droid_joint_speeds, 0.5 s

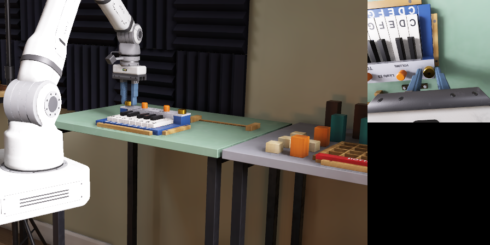R joints -27 25 101 0 54 -168, 526 239 844, -1 0 -100, -26 97 0, 31. Torso joints 337. Base. Camera -552 -1255 1119, 65 73 -18, 75 -66 3

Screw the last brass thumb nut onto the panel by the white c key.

[0.00, 0.00, 0.00, 0.00, 0.00, 1.09, 0.83, 0.000, 0.000, 0.000, 0.000]
